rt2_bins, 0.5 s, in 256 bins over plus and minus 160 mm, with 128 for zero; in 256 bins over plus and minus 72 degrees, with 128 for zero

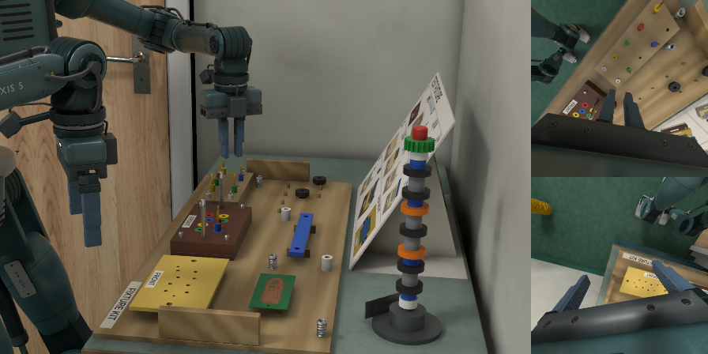R 301 -278 177, -1 0 -100, -49 87 1, 110. L 405 240 129, 0 0 -100, 87 50 0, 16. Base. Camera 669 -1205 557, -13 94 -31, 99 14 1

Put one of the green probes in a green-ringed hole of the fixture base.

0 128 128 128 128 128 128 0 127 152 90 128 128 128 217 128 128 128
